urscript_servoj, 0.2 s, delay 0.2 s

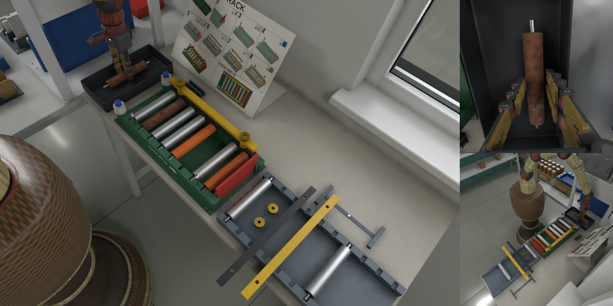R joints -15 31 36 80 0 34 25, 611 157 831, -1 0 -100, 18 98 0, 35. Torso joints 263. Camera 58 -618 1694, 48 27 -84, 57 -82 6
servoj([-0.2626, 0.5416, 0.6253, 1.3941, 0.0035, 0.5865, 0.4397])
rq_move(188)
set_torso([0.263])

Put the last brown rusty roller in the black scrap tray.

servoj([-0.2616, 0.4568, 0.5981, 1.4355, 0.0029, 0.6561, 0.4392])
